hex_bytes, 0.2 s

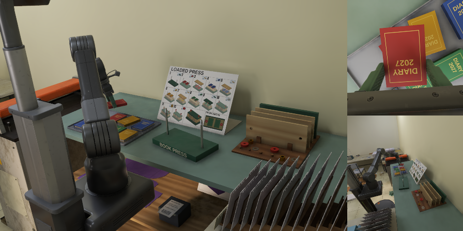R -375 649 1775, 21 97 12, 45 2 -89, 73. Base. Camera 760, -3 39 92, 100 7 0

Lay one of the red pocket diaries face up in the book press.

8B794E77F7817EF9D96CB800800800
